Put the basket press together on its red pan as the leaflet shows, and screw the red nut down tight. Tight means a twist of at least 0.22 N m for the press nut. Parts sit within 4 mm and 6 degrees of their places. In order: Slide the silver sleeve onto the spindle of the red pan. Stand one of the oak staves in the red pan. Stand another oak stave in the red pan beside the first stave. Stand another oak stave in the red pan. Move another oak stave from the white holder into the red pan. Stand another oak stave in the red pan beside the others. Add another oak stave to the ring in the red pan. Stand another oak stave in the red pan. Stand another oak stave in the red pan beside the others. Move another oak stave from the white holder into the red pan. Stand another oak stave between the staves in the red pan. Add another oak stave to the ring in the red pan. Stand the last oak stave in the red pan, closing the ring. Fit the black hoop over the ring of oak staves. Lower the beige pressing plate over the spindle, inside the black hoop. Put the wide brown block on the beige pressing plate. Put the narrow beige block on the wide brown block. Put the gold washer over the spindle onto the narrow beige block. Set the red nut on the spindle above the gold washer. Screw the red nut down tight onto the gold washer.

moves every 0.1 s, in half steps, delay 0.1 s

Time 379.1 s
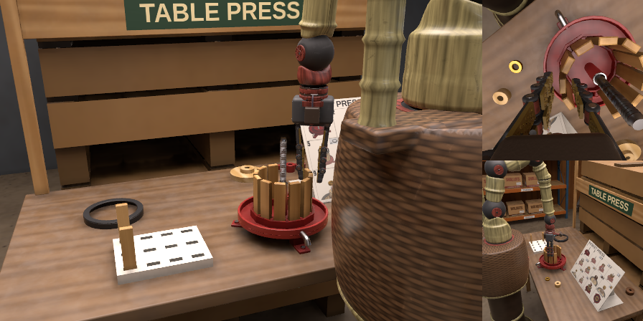C518 R539586496500600500402500521030e552413471

R495390491500524500500
R486396483497548499500
R463420468497566499500
R444450451497574499500
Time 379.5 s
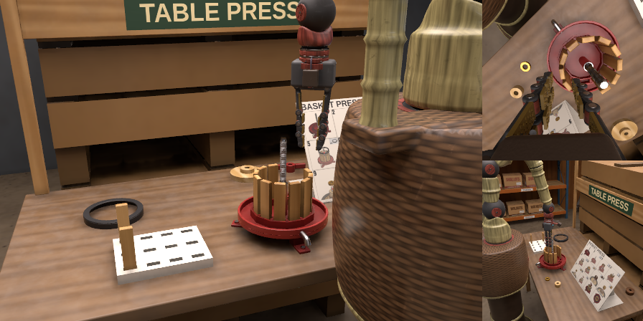C518 R536564494500600500410500543030e557398455

R437484442497578499500
R436504445498580501500
R439516450498580501500
R441516458499578503500
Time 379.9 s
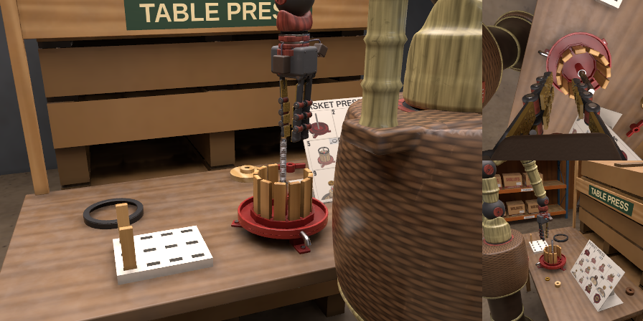C518 R523562483501600500447501585030e550398450

R439516466499578503500
R439516470499578503500
R438516476498580501500
R436516481499580503500
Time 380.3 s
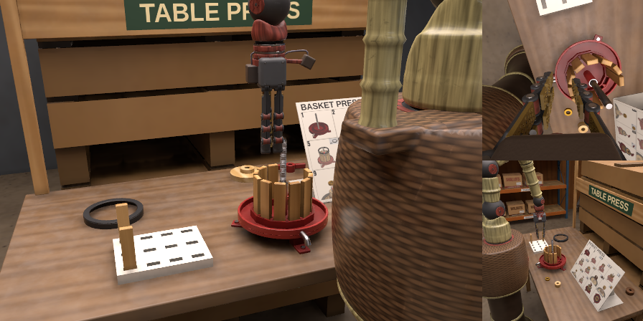C518 R509566476501600500501500600030e541402449

R436516486499578503500
R438516489499578503500
R438514492499578503500
R439514494499578503500
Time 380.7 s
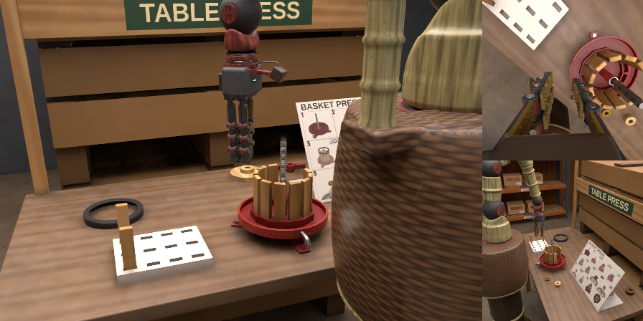C518 R496570474501600500555499583030e532406449

R440514496499578503500
R439514498499578503500
R438514501501578502500
R438514501501578502500
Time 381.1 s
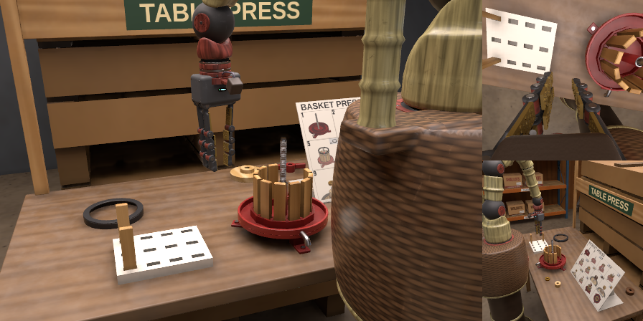C518 R482574474501600500592499540030e523412449

R437514502499578503500
R435514503499578503500
R433516504501576502500
R431516505501576502500
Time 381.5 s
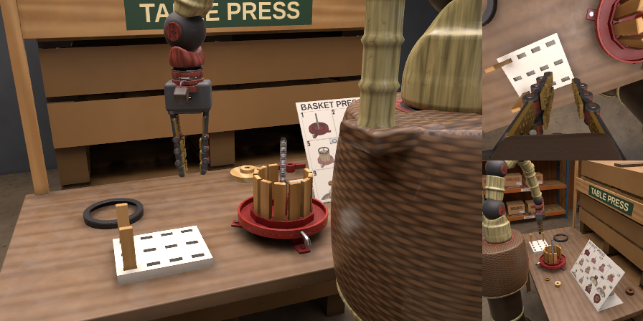C518 R468578474501600500599499484030e514419450

R427516505499578503500
R422518506499578503500
R418520506501578502500
R413520506501576502500
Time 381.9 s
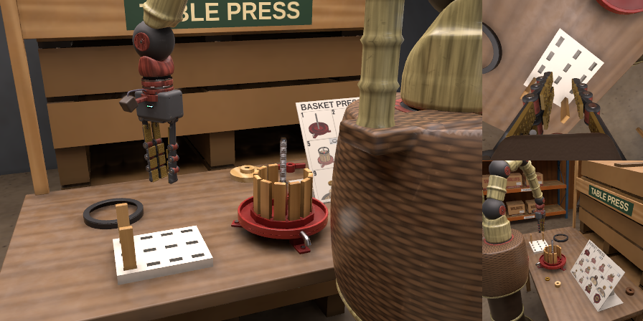C518 R451582476501600500574499433030e505428451

R413524506502568503500
R418526506502558503500
R442524503499538503500
R467520503499518503500
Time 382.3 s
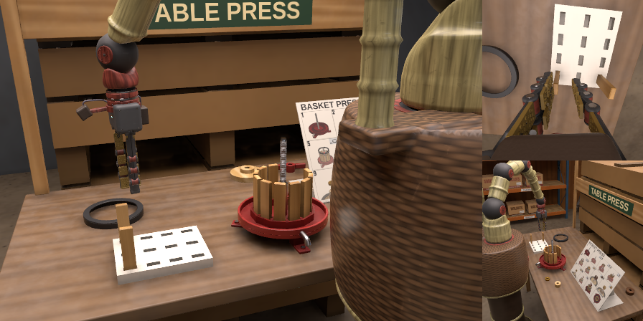C518 R433588477501600500536500407030e495439452

R489510502
R499502498
R502496499501500502500
hold
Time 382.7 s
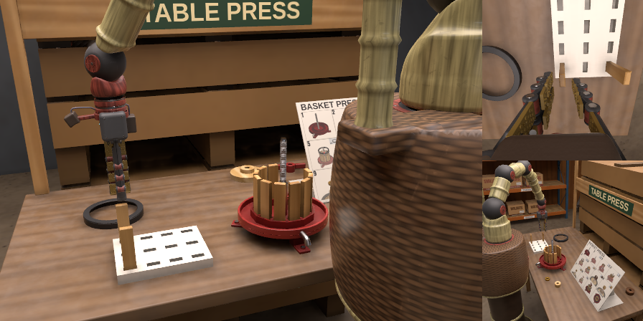C518 R430591478500600500532500405030e494441452

R502496499
R503500498
R503510498
R503524498
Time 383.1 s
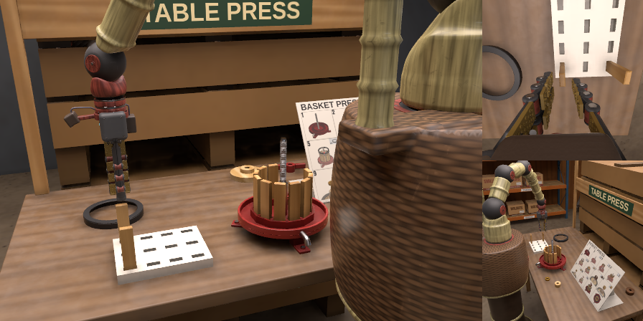C518 R430591478500600500532500405030e494442452

R502536499
R502540499500502500470
R502532499501502502500
R503522498
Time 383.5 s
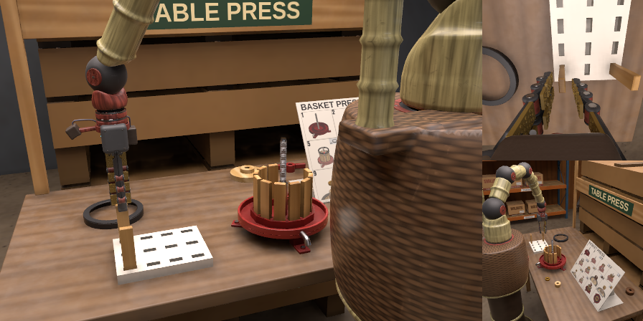C518 R430600478501600500531500405030e491448453

R503508498
hold
hold
hold
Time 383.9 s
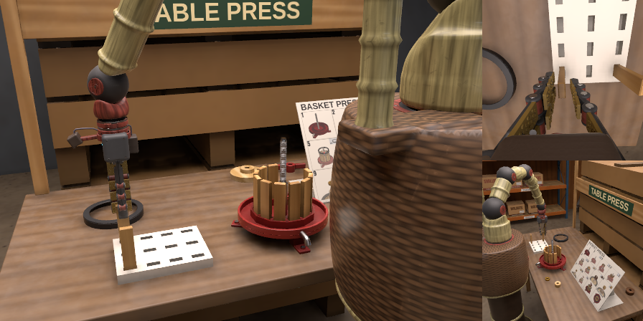C518 R430602478500600500531500405017e491449453

hold
hold
R503472501
R508444502
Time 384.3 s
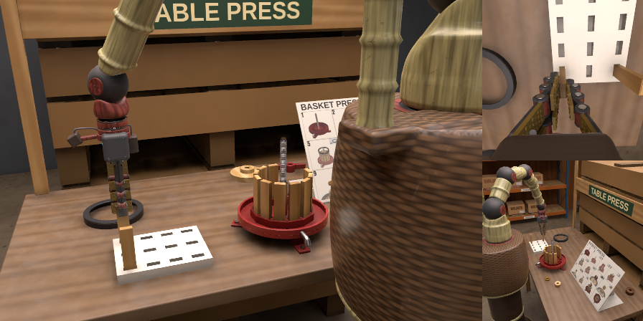C518 R430602478500600500531500405010e491448453

R522418510500506500500
R544410516500512500500
R564416528500516500500
R580432535499520498500
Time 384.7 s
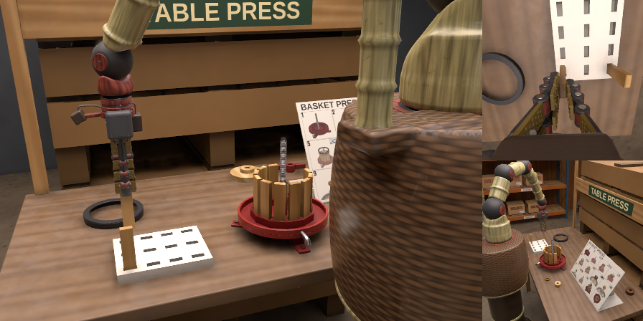C518 R436586480499600501526501403010e500433453

R593452541498524497500
R597462544499524498500
R597464544499526498500
R597464544501528497500
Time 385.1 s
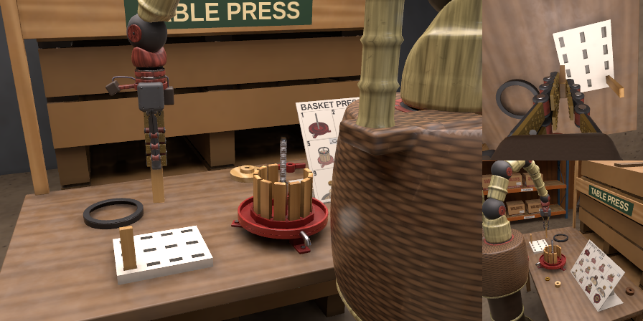C518 R454576489499600500509500400010e513422457

R598464543501530497500
R600464542501530497500
R600464542499530498500
R600464542499532498500
